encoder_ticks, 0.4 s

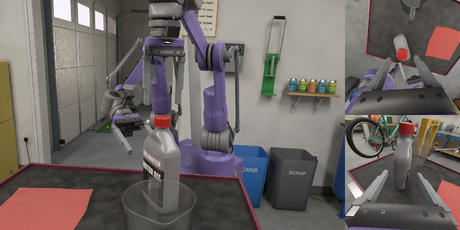R joints -31 9 113 -114 -53 -83, 383 271 123, 11 93 -34, 99 -12 0, 80. L joints 25 10 55 3 83 -138, 393 357 269, 0 0 -100, 92 -38 0, 64. Torso joints 288. Camera 768 816 371, -65 -73 -23, -75 65 4
1699,2145,3332,748,1451,1106,80,2337,2161,2672,2083,2994,479,64,288

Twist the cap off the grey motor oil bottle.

1642,2200,3358,722,1526,1150,80,2336,2134,2732,2083,2994,481,64,288
